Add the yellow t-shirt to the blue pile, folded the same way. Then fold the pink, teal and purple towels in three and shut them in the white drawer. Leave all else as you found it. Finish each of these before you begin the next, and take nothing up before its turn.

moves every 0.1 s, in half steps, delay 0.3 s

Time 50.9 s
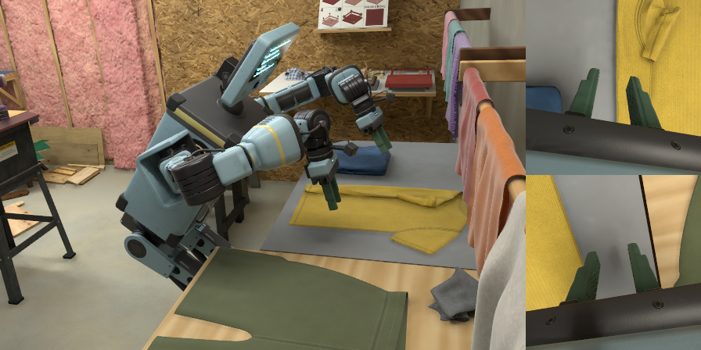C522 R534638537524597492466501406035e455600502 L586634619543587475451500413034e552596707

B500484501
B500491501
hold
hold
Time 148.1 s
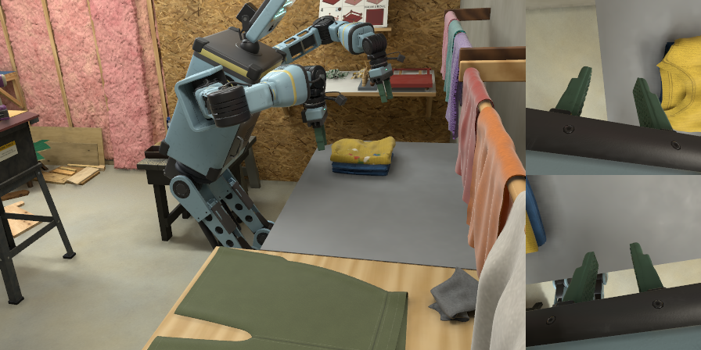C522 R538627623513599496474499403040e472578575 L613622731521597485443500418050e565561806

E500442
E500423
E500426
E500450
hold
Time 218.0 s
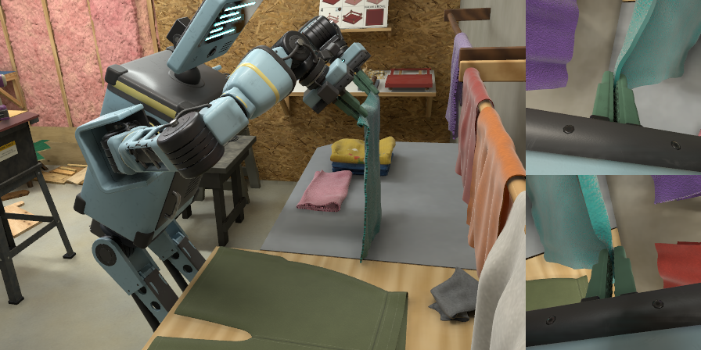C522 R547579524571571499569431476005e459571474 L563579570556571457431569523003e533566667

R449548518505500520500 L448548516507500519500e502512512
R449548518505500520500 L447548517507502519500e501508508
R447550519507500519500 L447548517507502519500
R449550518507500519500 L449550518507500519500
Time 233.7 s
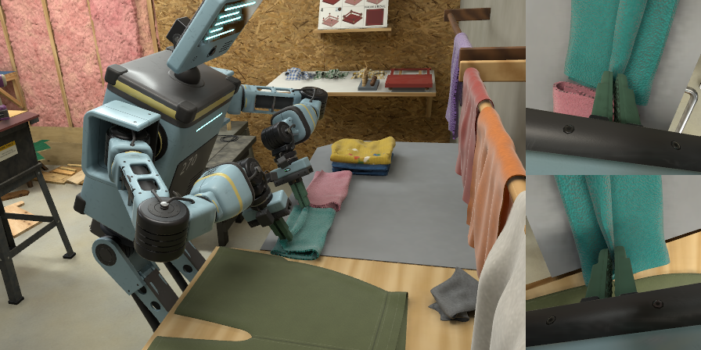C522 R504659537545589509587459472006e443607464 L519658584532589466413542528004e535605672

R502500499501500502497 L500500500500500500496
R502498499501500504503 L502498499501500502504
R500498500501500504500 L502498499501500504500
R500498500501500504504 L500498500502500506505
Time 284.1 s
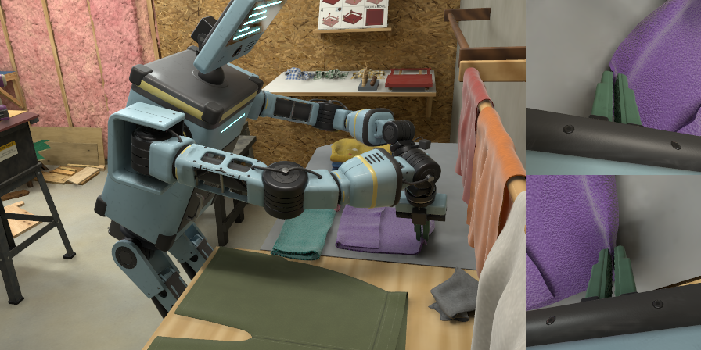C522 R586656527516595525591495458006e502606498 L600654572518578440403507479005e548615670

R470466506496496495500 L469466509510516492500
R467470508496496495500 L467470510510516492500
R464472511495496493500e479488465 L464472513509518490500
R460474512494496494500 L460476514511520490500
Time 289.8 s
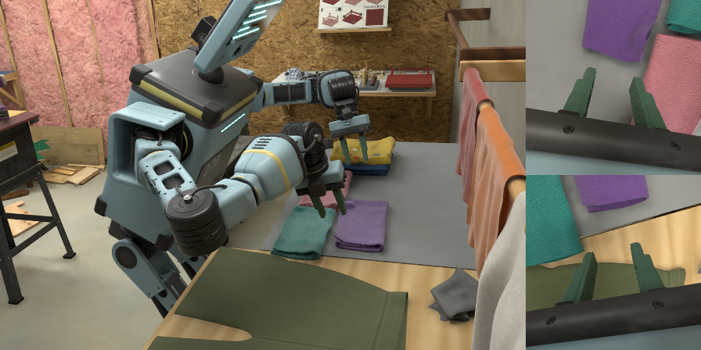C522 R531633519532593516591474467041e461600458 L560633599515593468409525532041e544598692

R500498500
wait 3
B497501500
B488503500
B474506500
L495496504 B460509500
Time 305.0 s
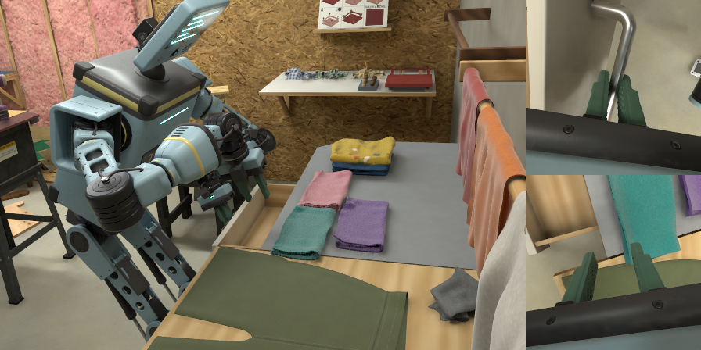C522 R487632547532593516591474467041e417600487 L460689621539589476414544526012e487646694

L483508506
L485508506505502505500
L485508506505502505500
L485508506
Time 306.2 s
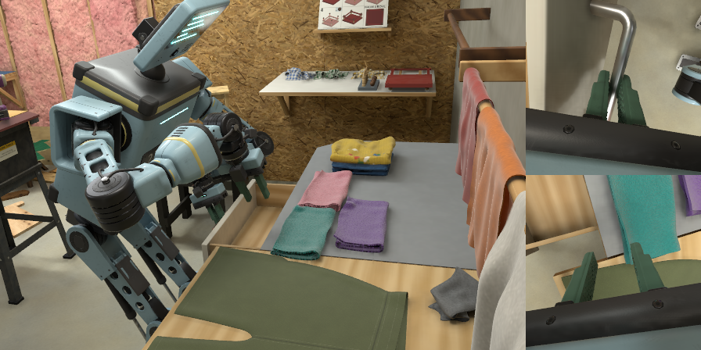C522 R487632547532593516591474467041e417600487 L453689623533592478412539527012e485648693

L485508506505502505500
hold
L493508504503502503500
hold
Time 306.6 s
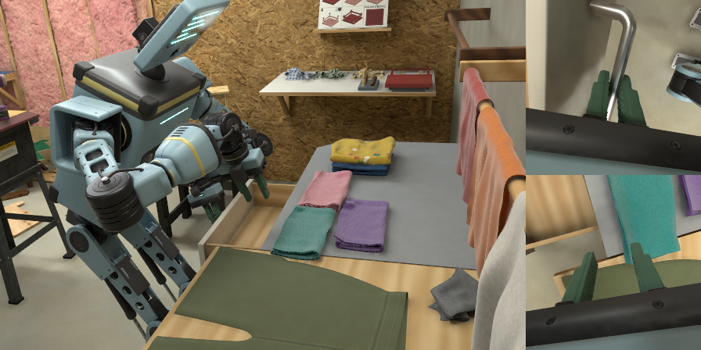C522 R487632547532593516591474467041e417600487 L450689624531593479411536527012e484649692

hold
L500500500500500500500
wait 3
L500500500500500500512
hold
hold
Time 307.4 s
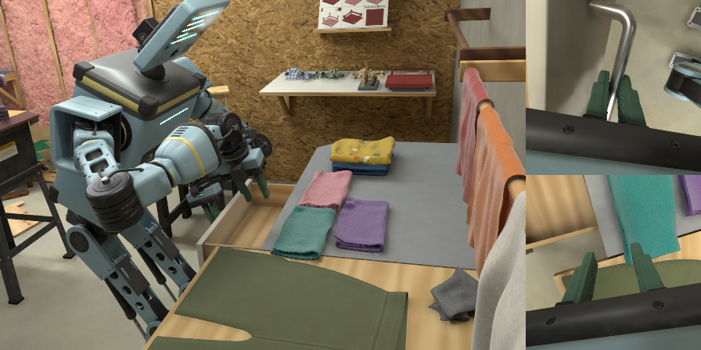C522 R487632547532593516591474467041e417600487 L450689624531593479411536527012e484649692

hold
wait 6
L498500500502502501500
hold
hold
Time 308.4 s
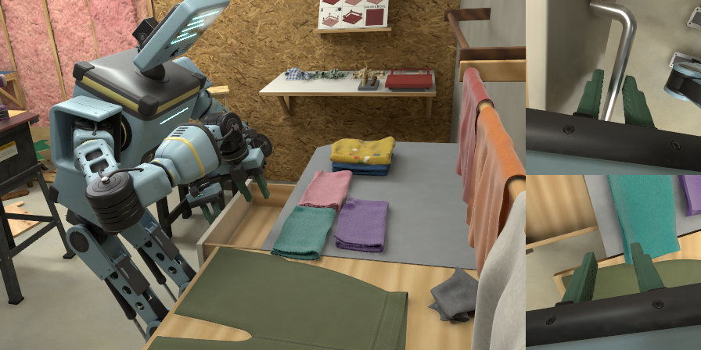C522 R487632547532593516591474467041e417600487 L450689624531593479411536528024e484649692

L496498501501500506484
R502500501 L492494502505500511488
R503500503 L493488504506498515500
R503500505 L492482502506498515508
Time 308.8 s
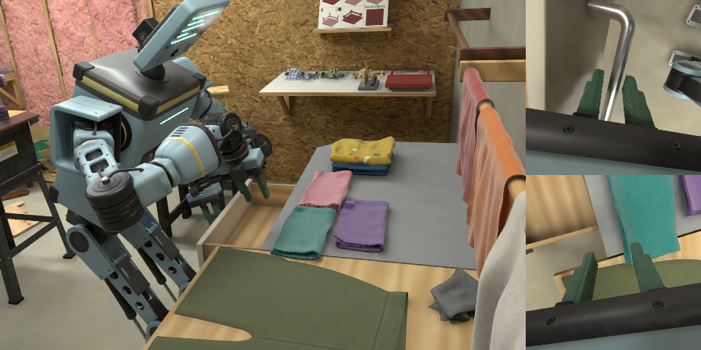C522 R487632547532593516591474467041e417600487 L449689624528594480410532529013e484649692

R504500507 L494476501506500517500
R506500507 L496476501506500517504
R506500509 L498474500507500519500e520480491
R507500511500500502500 L498472500509500518500e533466484
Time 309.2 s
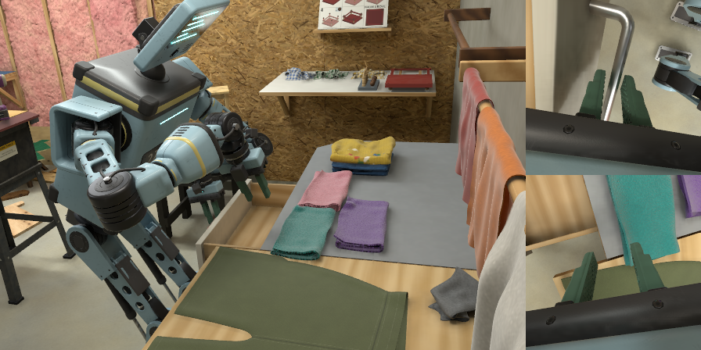C522 R488632549532593516591474467041e418600487 L448685625516598485407520529024e485648692

R509502512501500504500 L498466500509498520500e537458483
R510502514501500504500 L498462500510498522500e537454485
R513502519501500504500 L500462500510500522500e538450486
R514502521501500504503 L504460499512500522500e535450491
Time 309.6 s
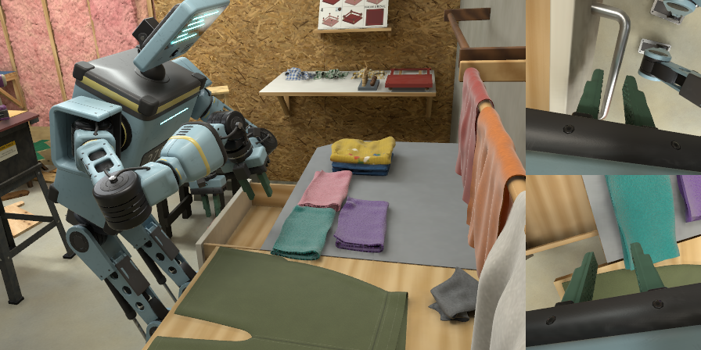C522 R490632551531594516591475467041e421600489 L447679625504599491405507530024e491642690

R516502525501500506500 L506458500512500524500e524460496
R517504527 L508458500510500522505e517472502
R517504529499500504500 L515462501506500515500
R518504533500500506500 L525462500500500508504
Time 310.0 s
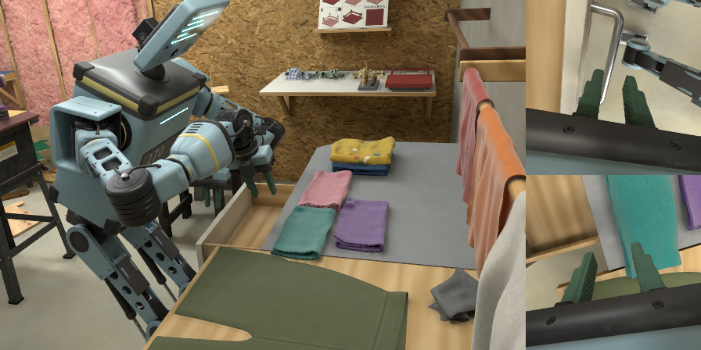C522 R493633556527595517592480467044e427601492 L448669625485599500405486529024e498632688

R522504538501500506500 L540464504495500503500
R523508544501500506500 L554464511493498498504
R524508548501500504500 L568466516493498496500
R524510548501500504503 L577468518491500496504
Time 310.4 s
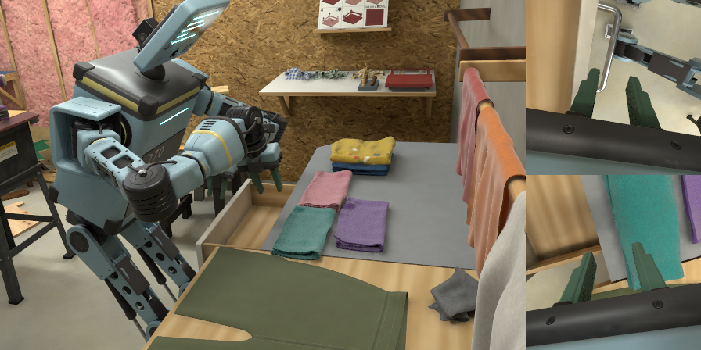C522 R497634562524596518593483467044e435601497 L453662626480598500406481529033e501627691

R524512548501500506500 L580472521491500496500
R524512548501500506500 L580476523493498496500
R524512546501500506500 L578482522493498496500
R523512542501500506500 L573486521495500495503
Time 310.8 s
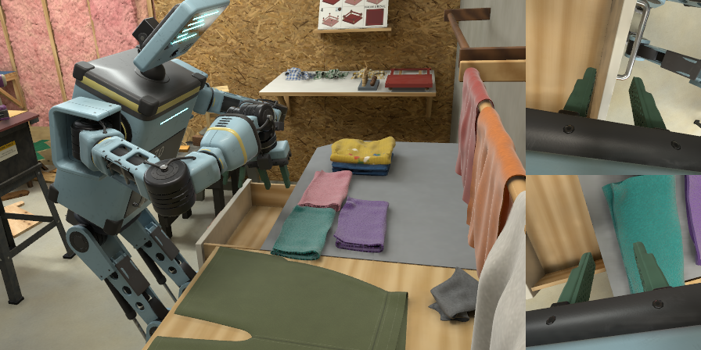C522 R502636573520596518593487467047e444602506 L469655630482598493406485530041e501619705

R522512538501500504500e527496534 L572490523495500495500
R524512537501500504500 L570492526495500495500
R524512537501500504500 L570492526495498495500
R521516536501500504500 L570492526495498495500
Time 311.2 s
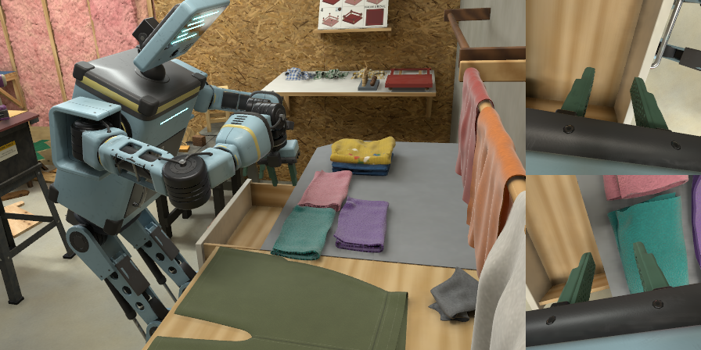C522 R508639583515597519594492467047e451603514 L487651635486598488405490530044e499614716

R520516532501500504500 L570494526497500495500
R520516532501500504500 L568496524497500495503
R520516530501500504500 L565496521495500495500
R518516531501500504500 L563496519495500495500
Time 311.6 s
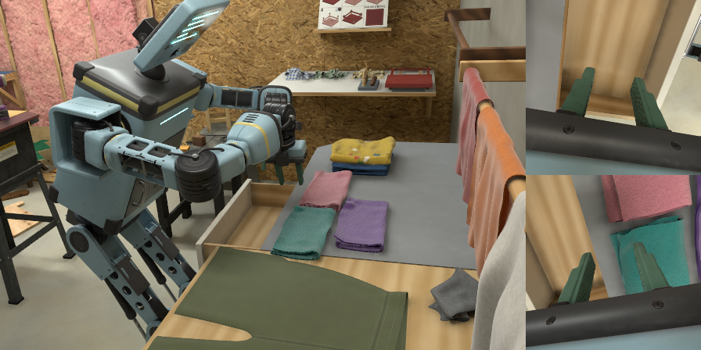C522 R513642590512597520594495467047e456603522 L502650641489598485405494530045e496611723

R515518529501500504500 L560498516497500495500
R515518525501500504500 L556498511497500495500
R516518523 L553502505497500497500e503492497
R514520521 L548506502
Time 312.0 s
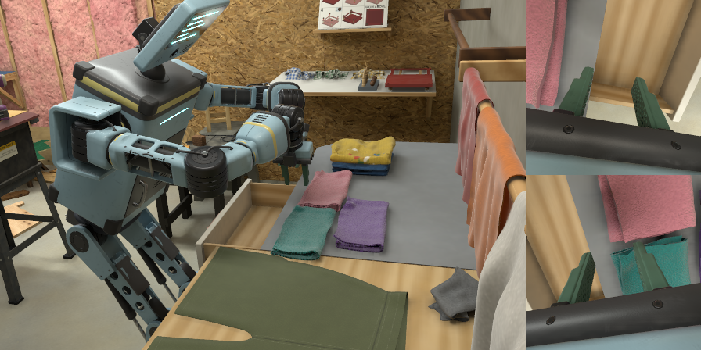C522 R516646597508598521594499467047e459605530 L516649644492598481405498530047e494610726

R511522520 L546514501498502499500
R511524518 L542522502
R510522516 L539526501500502500500
R508522515 L536528497500504500500
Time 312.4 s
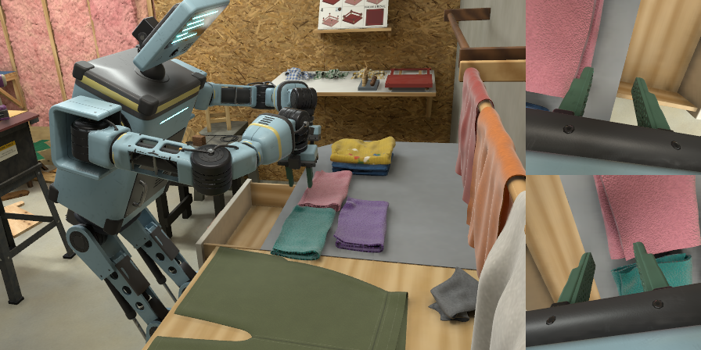C522 R519650601508598521594500467047e461606535 L525650645493598480405499531047e495609724

R507522513 L532526496
R507520511 L528522497
L516512500498500500500
R501502504
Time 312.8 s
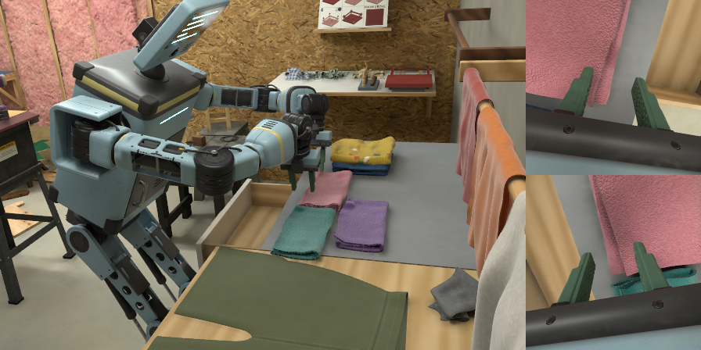C522 R521655604508598521594500467047e462608539 L533656644492598480406499533047e497611721

L500500500500500498500
R500500500
hold
hold
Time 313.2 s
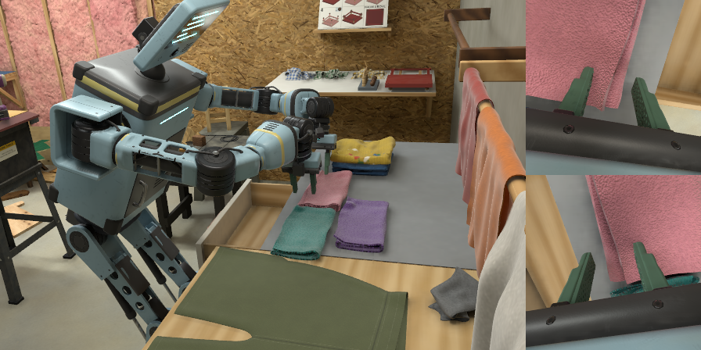C522 R521656605508598521594500467047e462609541 L535658644492597479406500533047e497612720

hold
R500506500500500498500 L500504500500500498500
R502514500499500494500 L502510500499500494500
R502522500498500490500 L502516500496500491500
R504526499497500488500 L500520500495500487500
R504526499495500487500 L500520502497500486500
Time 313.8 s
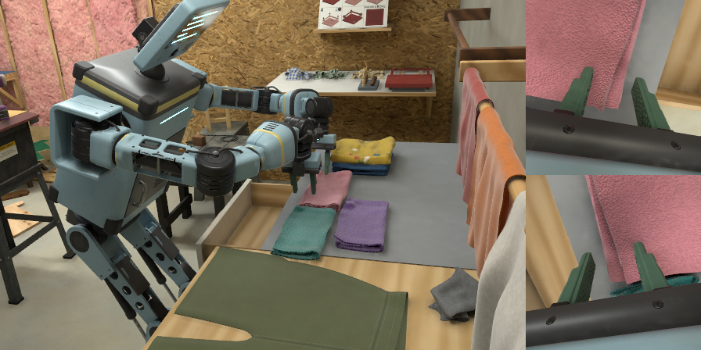C522 R521657605509597521594498467047e462610540 L535658644493597478406501533047e497613721

R502524500497500488500 L500520500497502488500
R502520500498500492500 L502516500496502491500
R502514500 L502510500
hold
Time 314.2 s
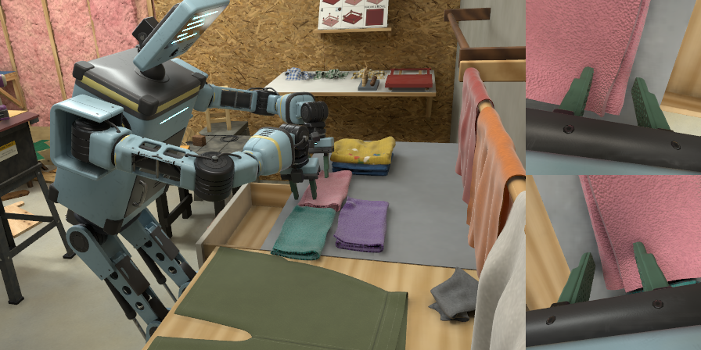C522 R522662605518597518594489467047e461613538 L535662644502597476406510533047e494614724

R502508500
hold
hold
R503508497500500500495 L502506500500500502495
R505506497 L504506499
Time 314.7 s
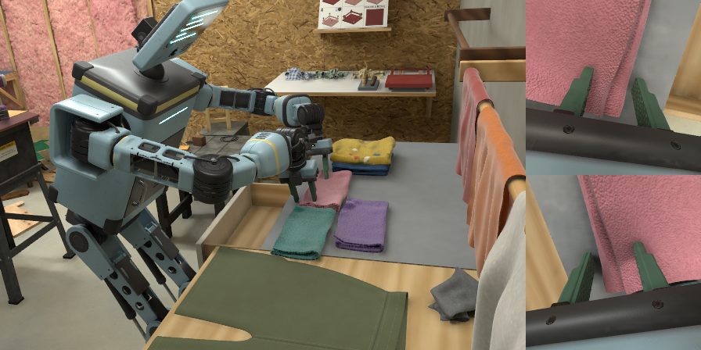C522 R522663605520596517593486467047e460613538 L535663644505596474407514534047e493614725

R507506496500500502490 L506506499500500502489
R505506497 L506506499
R506506499499502502490 L506506499502500501490
R508506498499502502490 L508506498502500501490
R506508499500500502494 L506508499500500502494
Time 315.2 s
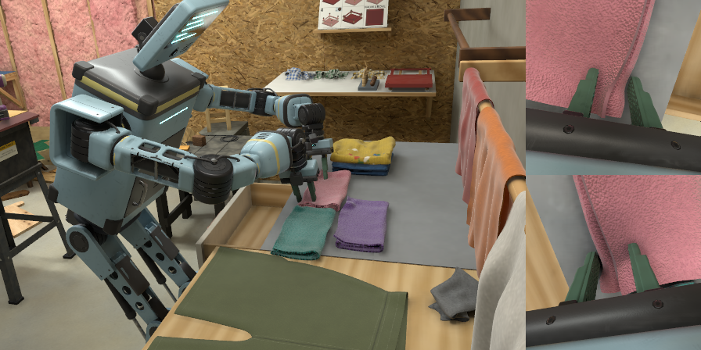C522 R523663604521596518593486467035e460613538 L536663644505596474407514534035e494614724

R507506496 L506506499
R505508495500500502493 L508508498500498502490
R507506494 L508506498500498502490
R507508496499500502493 L506508499502500501494
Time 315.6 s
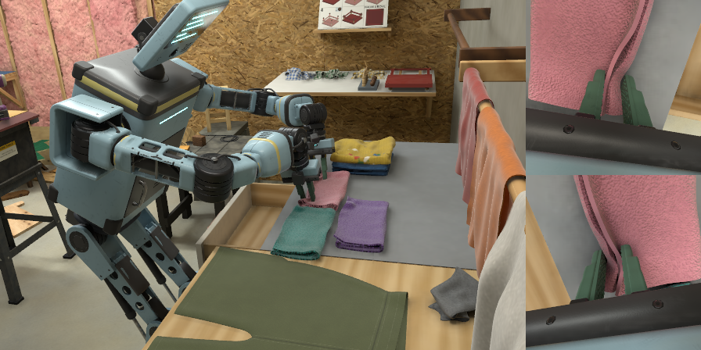C522 R524663604521596517593486467020e461613539 L537663643505596474407514534021e494614723

R509508496499500502493 L508508500
R509508494 L508508500500500500495
R509508494 L510506500500500500495
R507508494
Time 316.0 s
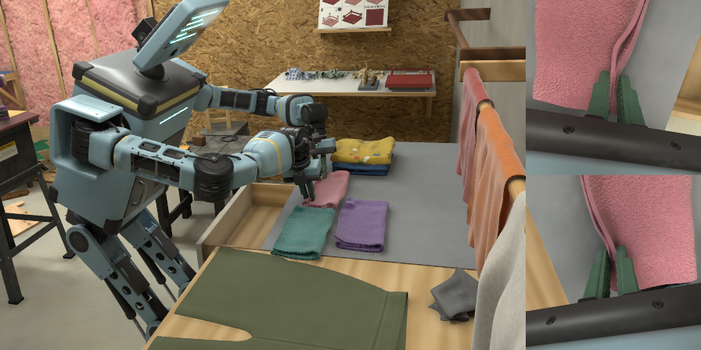C522 R525663604520596518593486467009e461612540 L538662643505596474407514534010e495614722

hold
L502508500
hold
L502508500
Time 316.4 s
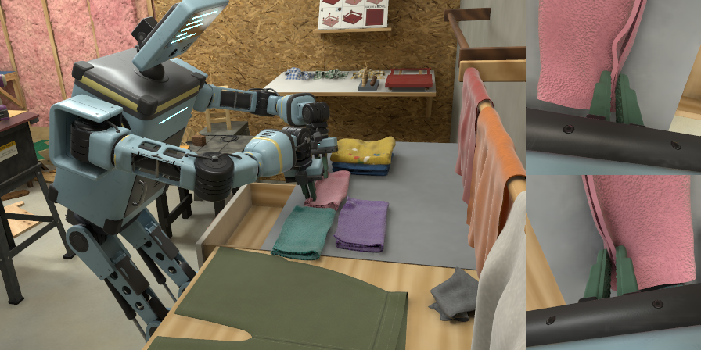C522 R526663604520596518593486467009e461612540 L539662643505596473407515534008e495614722

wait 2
R501496496 L500498502502498501500
R501486496 L500490500503498503500
R500478498499500502500 L498482500501498504500
R496472501 L496476501
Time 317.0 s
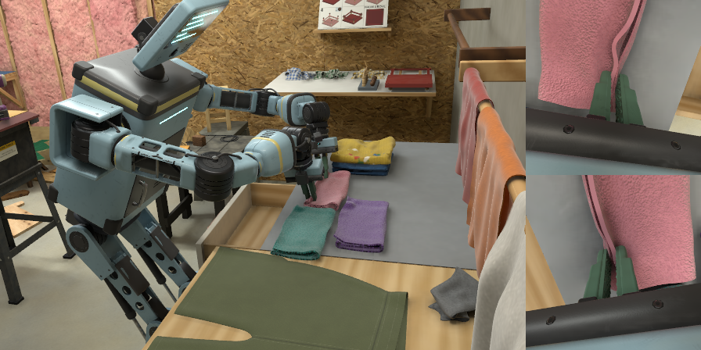C522 R526662603520596518593487467008e461612540 L540661643505596474407514534007e495614722

R495468503500500502500 L495470503500498502500
R492468502499498502500 L494468501
R490466502499498502500 L492468502502498501500
R488466503501500504500 L490468502503498503500
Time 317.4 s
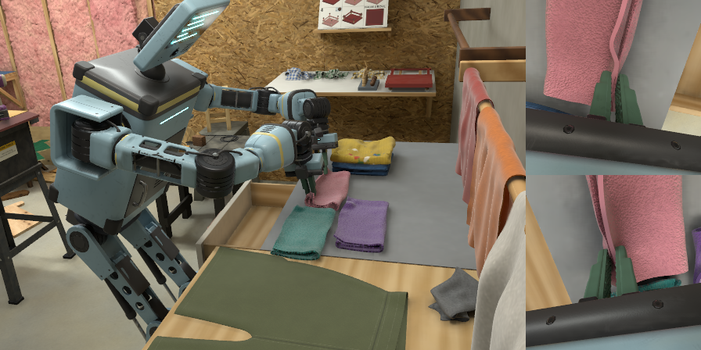C522 R526656603519597517594488467008e462609539 L539656643504597475406512533007e496612722

R488464503501500504500 L488466503501498504500
R486464503 L484464504501498504500
R481462507500498502500 L481462505
R475460506501500504500 L477460506501500504500
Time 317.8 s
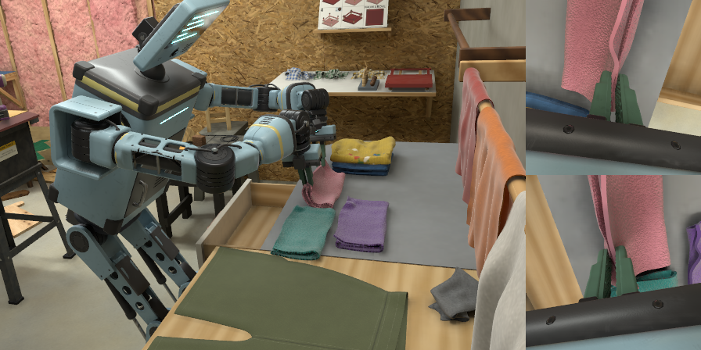C522 R523648604516597517594490468008e462606539 L536648643502597476406510531007e497610722

R468458506501500504500 L470458505501500504500
R465460509501500504500 L465460507501500504500
R463466509501500504500e500482490 L463464507501500504500
R463474507501500504500 L463472507501500504500
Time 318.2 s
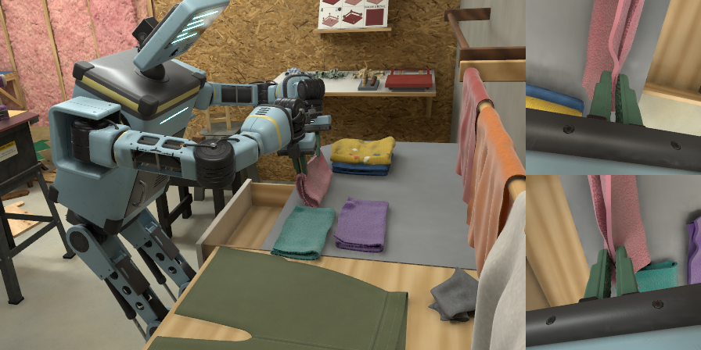C522 R517639606514597518594492468008e463602538 L531639645500597477405507531007e497607723

R464484503501500504500 L462484505501500506500
R463494501501498506500 L463494499
R459500492 L458498490501498504500
R452500483501500504500 L452500483503498503500e503496497
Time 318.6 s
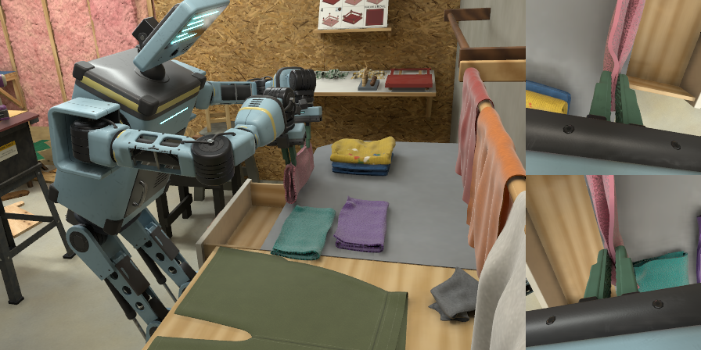C522 R510634607513597519594494468008e462600535 L523634646498597477405505531007e496605726

R451500475501500504500 L449502476503498505500
R452502471501498506500 L449502469
R457502469 L455502470501500504500
R464504470501498504500 L462504470501500504500
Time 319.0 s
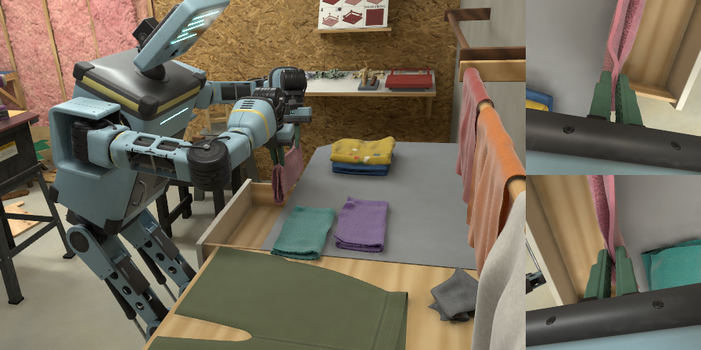C522 R501634604510598520595497468008e459602529 L514634643496598479405502530007e496604725

R471504476 L471504474501498504500
R480508478501500504500 L480506478501498504500
R485514481 L485514483
R488522484 L488524484
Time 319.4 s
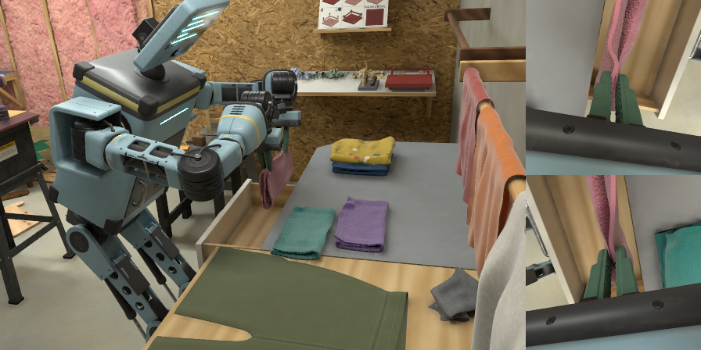C522 R493635597507598520595499469008e455604521 L505635637494598479404500530007e499606721

R490528486500498500500 L490530484
R492534485 L490534486
R493538487 L491538490
R493538489e486514485 L493538489
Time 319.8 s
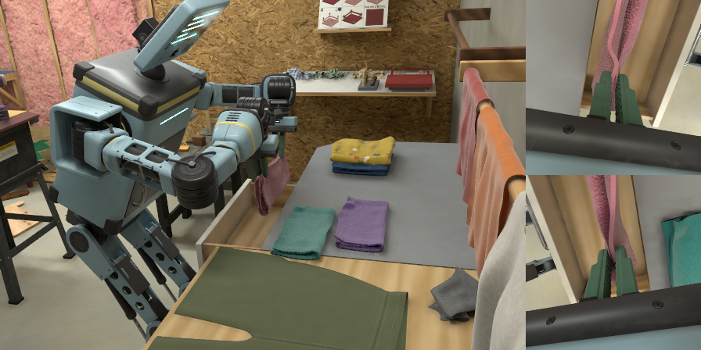C522 R490640593507598521595500470008e452607518 L502640633493598480404499529007e499608718

R496538491 L496538491
R496536491 L496536493
R497534495 L497534495
R497528495 L499530496
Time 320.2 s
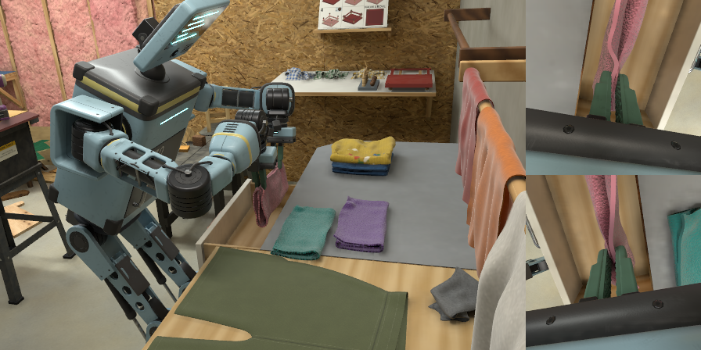C522 R489647591507598521595500470008e449611515 L501647631493598480404499529007e499612717

R497518497 L500518498
hold
hold
hold
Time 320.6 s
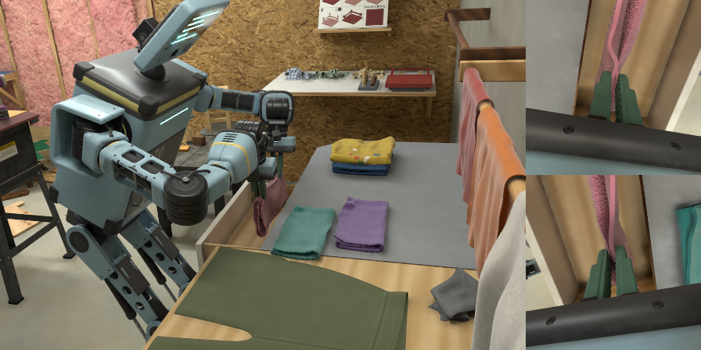C522 R488653590506598521595500470008e447614514 L500653630493598479404499529007e498615716

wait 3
R502506500 L502506500
R504512499 L502512500
R506516499500500498500 L502516500500500498500
R504516499 L504516501
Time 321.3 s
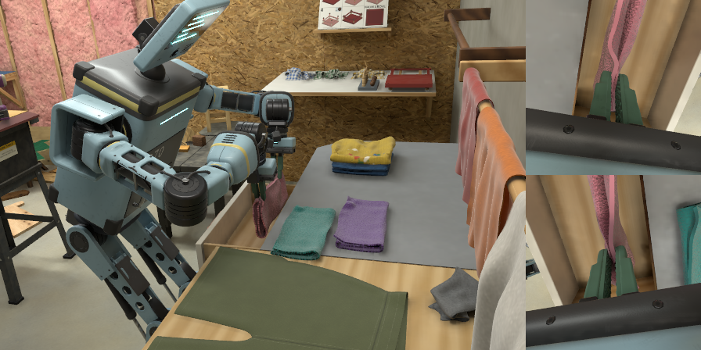C522 R488653590507598521595500470008e447614514 L501654630493598479404499529007e498616716

R504518499500500498500 L504518501498500499500
R504518499501500498500 L504518499497500497500
R504520499501500496500 L502520500
R502522500 L500520500500500498500e497500505
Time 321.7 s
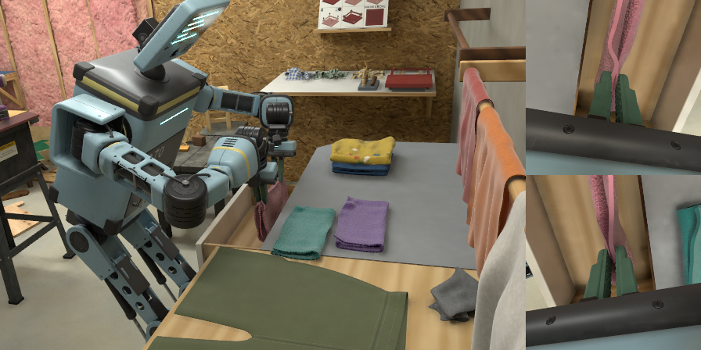C522 R489657590508598520595499470008e446616514 L501657630494597478404501530007e497617717

R500522500500498498500 L502522500499500496500
R500522502499498496500 L502522500
R500524500 L498526500500500498500
R500524500500500498500 L498524500499498496500
